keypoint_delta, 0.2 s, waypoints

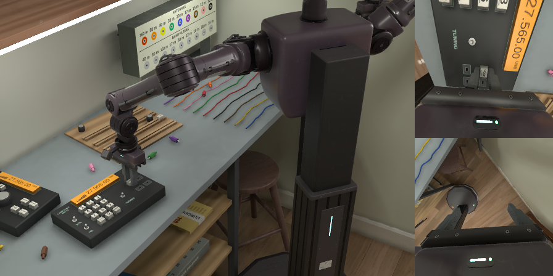R 586 708 1843, 0 100 0, 95 0 31, 110. L -269 983 1323, -1 100 -1, -77 0 63, 20. Base. Camera 1038, -1 53 85, 100 3 0

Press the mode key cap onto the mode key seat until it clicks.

R500500500 L500501499492499507508499494 B500500500
